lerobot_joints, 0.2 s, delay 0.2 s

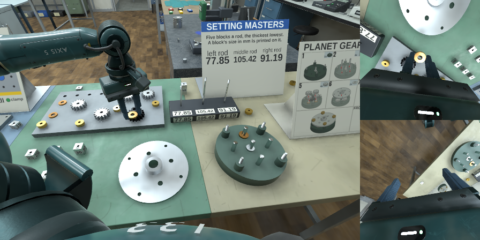R joints -16 134 39 100 -46 96 -147, 382 -291 334, 0 0 -100, 0 100 0, 110. L joints 114 81 -110 119 -84 92 -78, 362 362 109, -1 0 -100, -90 44 1, 29. Torso joints 370. Base. Head 30 43. Camera 101 42 443, 63 37 -69, 51 -86 0
{"right_j1.pos": -15.8, "right_j2.pos": 134.1, "right_j3.pos": 38.7, "right_j4.pos": 99.5, "right_j5.pos": -45.6, "right_j6.pos": 96.0, "right_j7.pos": -146.5, "right_grip.pos": 100, "left_j1.pos": 114.1, "left_j2.pos": 80.5, "left_j3.pos": -109.9, "left_j4.pos": 119.3, "left_j5.pos": -84.2, "left_j6.pos": 92.0, "left_j7.pos": -78.0, "left_grip.pos": 26, "t1.pos": 370.0, "forward.pos": 0.0, "left.pos": 0.0, "turn_left.pos": 0.0, "pan.pos": 30.5, "tilt.pos": 43.3}

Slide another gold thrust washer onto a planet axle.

{"right_j1.pos": -15.8, "right_j2.pos": 134.1, "right_j3.pos": 38.7, "right_j4.pos": 99.5, "right_j5.pos": -45.5, "right_j6.pos": 96.0, "right_j7.pos": -146.6, "right_grip.pos": 100, "left_j1.pos": 112.4, "left_j2.pos": 59.0, "left_j3.pos": -110.5, "left_j4.pos": 116.1, "left_j5.pos": -79.7, "left_j6.pos": 84.0, "left_j7.pos": -61.8, "left_grip.pos": 17, "t1.pos": 370.1, "forward.pos": -0.1, "left.pos": 0.1, "turn_left.pos": 0.0, "pan.pos": 30.4, "tilt.pos": 43.3}
